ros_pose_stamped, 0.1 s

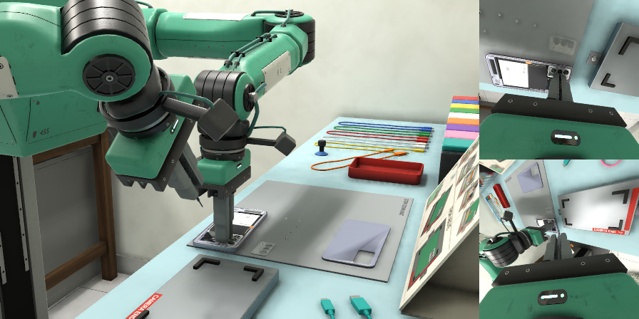R 534 -285 155, 1 65 -76, -2 -76 -65, 8. L 494 -107 20, 0 0 -100, 4 -100 0, 3. Base. Camera 807 -787 337, -38 89 -26, 92 39 0
right_pose: {position: {x: 0.5336, y: -0.2847, z: 0.1551}, orientation: {x: -0.939, y: 0.009, z: 0.000, w: 0.344}}
right_gripper: {position: 0.0084}
left_pose: {position: {x: 0.4942, y: -0.1070, z: 0.0199}, orientation: {x: -1.000, y: -0.018, z: 0.001, w: 0.001}}
left_gripper: {position: 0.0028}
base: {forward: 0.0000, left: 0.0000, turn_left: 0.000}

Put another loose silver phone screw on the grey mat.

right_pose: {position: {x: 0.5337, y: -0.2849, z: 0.1551}, orientation: {x: -0.939, y: 0.009, z: 0.000, w: 0.344}}
right_gripper: {position: 0.0000}
left_pose: {position: {x: 0.4948, y: -0.1070, z: 0.0199}, orientation: {x: -1.000, y: -0.018, z: 0.002, w: 0.001}}
left_gripper: {position: 0.0078}
